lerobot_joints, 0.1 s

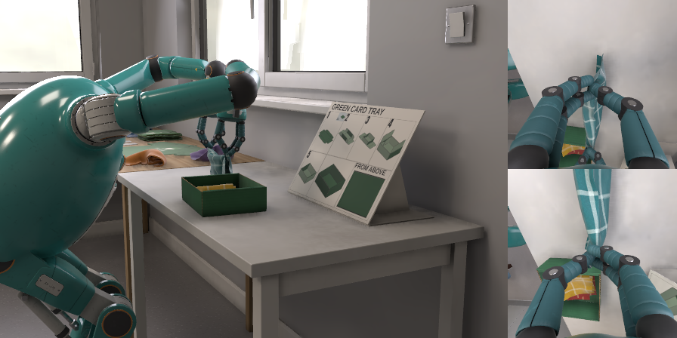R joints 129 51 -71 98 109 -99 78, 476 -46 124, -13 1 -99, 99 0 -13, 0, tips 0 -5 146, 12 1 145, -12 6 148. L joints 141 67 -91 106 -64 88 66, 477 135 122, -11 0 -99, 99 -2 -11, 0, tips 0 4 144, 12 -6 147, -12 -1 145. Torso joints 274. Base. Camera -93 -1705 365, 36 92 -17, 93 -37 -1
{"right_j1.pos": 128.8, "right_j2.pos": 50.9, "right_j3.pos": -71.0, "right_j4.pos": 97.6, "right_j5.pos": 109.1, "right_j6.pos": -98.6, "right_j7.pos": 77.7, "right_grip.pos": 0, "right_thumb_x.pos": 0.0, "right_thumb_y.pos": -4.9, "right_thumb_z.pos": 145.5, "right_index_x.pos": 11.5, "right_index_y.pos": 0.8, "right_index_z.pos": 145.0, "right_middle_x.pos": -11.5, "right_middle_y.pos": 5.7, "right_middle_z.pos": 147.5, "left_j1.pos": 140.9, "left_j2.pos": 67.2, "left_j3.pos": -90.9, "left_j4.pos": 106.2, "left_j5.pos": -64.1, "left_j6.pos": 88.4, "left_j7.pos": 65.9, "left_grip.pos": 0, "left_thumb_x.pos": 0.0, "left_thumb_y.pos": 4.4, "left_thumb_z.pos": 144.5, "left_index_x.pos": 11.5, "left_index_y.pos": -6.3, "left_index_z.pos": 147.1, "left_middle_x.pos": -11.5, "left_middle_y.pos": -1.4, "left_middle_z.pos": 144.9, "t1.pos": 273.6, "forward.pos": 0.0, "left.pos": 0.0, "turn_left.pos": 0.0}

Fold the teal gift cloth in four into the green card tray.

{"right_j1.pos": 128.0, "right_j2.pos": 49.2, "right_j3.pos": -71.8, "right_j4.pos": 92.6, "right_j5.pos": 108.7, "right_j6.pos": -99.4, "right_j7.pos": 74.1, "right_grip.pos": 0, "right_thumb_x.pos": 0.0, "right_thumb_y.pos": 4.3, "right_thumb_z.pos": 140.4, "right_index_x.pos": 11.5, "right_index_y.pos": -3.1, "right_index_z.pos": 143.1, "right_middle_x.pos": -11.5, "right_middle_y.pos": -3.8, "right_middle_z.pos": 143.3, "left_j1.pos": 140.5, "left_j2.pos": 65.3, "left_j3.pos": -93.3, "left_j4.pos": 101.5, "left_j5.pos": -63.1, "left_j6.pos": 87.8, "left_j7.pos": 62.1, "left_grip.pos": 0, "left_thumb_x.pos": 0.0, "left_thumb_y.pos": -3.4, "left_thumb_z.pos": 140.7, "left_index_x.pos": 11.5, "left_index_y.pos": 1.9, "left_index_z.pos": 143.0, "left_middle_x.pos": -11.5, "left_middle_y.pos": 2.2, "left_middle_z.pos": 143.1, "t1.pos": 272.4, "forward.pos": -0.2, "left.pos": -0.2, "turn_left.pos": 0.0}
